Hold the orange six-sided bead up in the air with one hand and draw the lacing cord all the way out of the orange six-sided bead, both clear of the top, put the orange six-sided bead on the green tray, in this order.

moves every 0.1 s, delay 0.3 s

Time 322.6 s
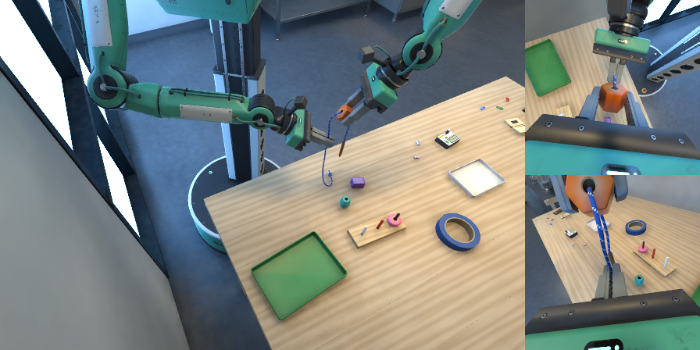C553 R549649391590542489488500401003e407617406 L551628391445583500507504600039e606494407

R487479502e488497497 L498509501502500516500
R488474502500501500500e490497498 L498509502502500517500
R489471502500502500500e491497497 L498509502502500518500
R490467502500502499500 L498509502501500517500
R490465502500502499500 L499509502501500515500
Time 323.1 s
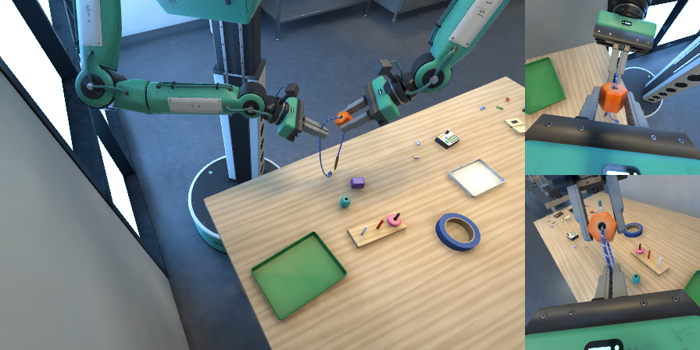C553 R543639392590542488486500401003e400616405 L551633391424564503506503600039e616510410

R490463501500502500500 L499507501501500513500
R492462501500502500500 L499505501501500511500
R495463502500503500500 L499503501501500508500
R496462502 L499502502501500505500
R496462501499502500500
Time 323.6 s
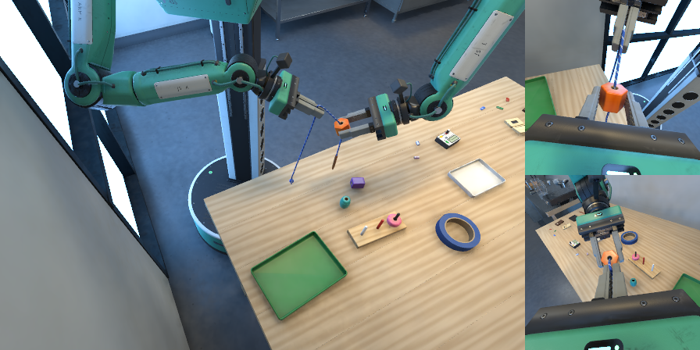C553 R538620392589542484482500402003e397613403 L550638391409540504506502600039e621528413

R496462501500503500500
R495462501500503499500 L499499501
R494462502500502499500
R493463502500502500500e505483487
R492463501500502500500
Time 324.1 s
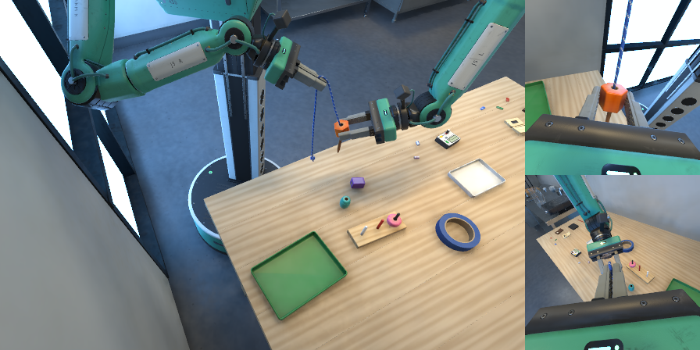C553 R536599392589542479477500403003e400609398 L550639391407536505506501600039e622531413

R493464502500502500500
R493466502499502500500
R493468502499502500500
R494472502
R494475501500501500500
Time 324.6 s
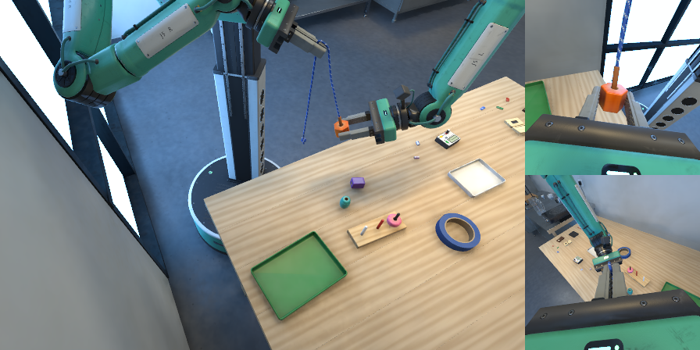C553 R532579392588542476474500404003e403600391 L550639391407536505506501600039e622531414

R495479502
R496483502500501499500
R496486502
R497489502500501500500
R498492501
